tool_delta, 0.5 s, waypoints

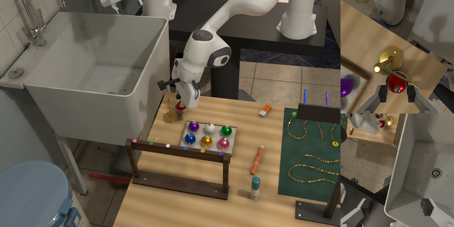R -240 756 1362, 29 89 -34, -95 31 1, 80. L -56 976 1025, -34 93 -10, -29 0 96, 33. Camera 1041, -7 71 70, 100 10 0

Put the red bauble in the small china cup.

L506501478500500500501
